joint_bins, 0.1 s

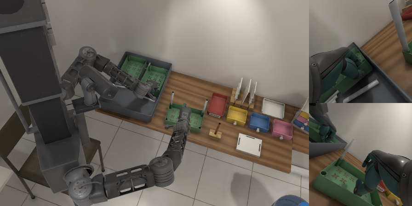R joints 97 12 -123 69 75 3 32, 689 98 83, 31 38 -87, 51 70 49, 28, tips 16 17 107, 16 77 108, 7 43 74, -10 40 66. L joints 91 56 -108 106 34 -81 102, 603 343 49, 17 17 -97, -75 -61 -24, 0, tips 15 -42 124, 21 -54 125, 5 -52 125, -13 -51 121. Torso joints 208. Base. Camera 61 -747 1500, 28 55 -79, 92 -38 6

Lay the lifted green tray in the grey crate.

128 128 128 128 128 128 128 74 128 128 128 128 128 128 128 128 128 128 128 128 128 128 128 128 128 128 128 0 128 128 128 128 128 128 128 128 128 128 128 128 128 128 128 128
